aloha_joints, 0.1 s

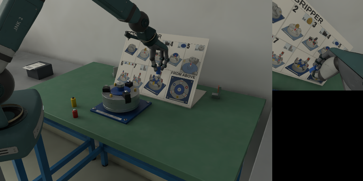R joints -23 28 98 17 0, 621 252 153, 0 -1 -100, 92 39 0, 12, tips 15 32 124, 24 59 126, 6 59 125. Torso joints 626. Base. Camera 303 -649 505, 21 88 -43, 97 -25 -3
[-0.398, 0.493, 1.710, 0.295, -0.007, 0.13, 0.015, 0.032, 0.124, 0.024, 0.059, 0.126, 0.006, 0.059, 0.125, 0.626, 0.000, 0.000, 0.000]

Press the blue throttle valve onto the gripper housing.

[-0.442, 0.485, 1.708, 0.305, -0.003, 0.00, 0.016, 0.042, 0.121, 0.023, 0.054, 0.124, 0.007, 0.056, 0.124, 0.626, 0.000, 0.000, 0.000]
